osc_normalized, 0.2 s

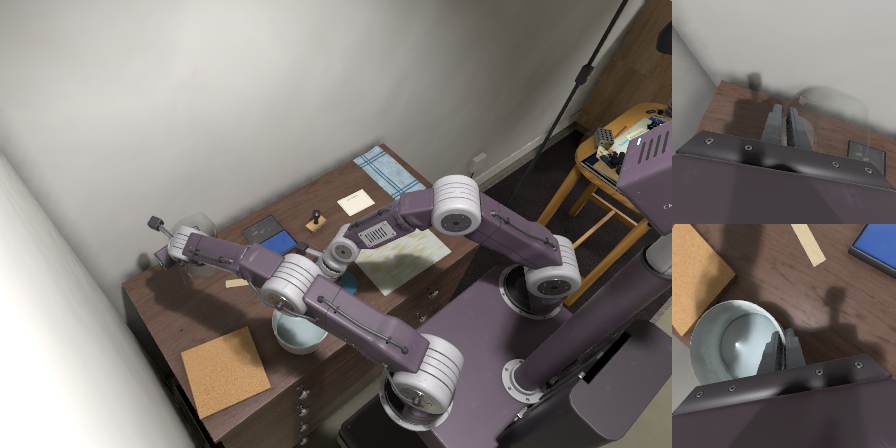R 420 203 46, 18 34 -92, 73 -68 -11, 8. L 706 400 115, 62 0 -79, 9 -99 7, 11. Camera -23 527 1098, 44 -41 -79, -62 -78 6

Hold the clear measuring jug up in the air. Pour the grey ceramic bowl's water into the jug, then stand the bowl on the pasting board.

[0.000, 0.000, 0.000, 0.000, 0.000, 0.000, 0.91, 0.000, 0.000, 0.000, 0.000, 0.000, 0.000, 0.88]
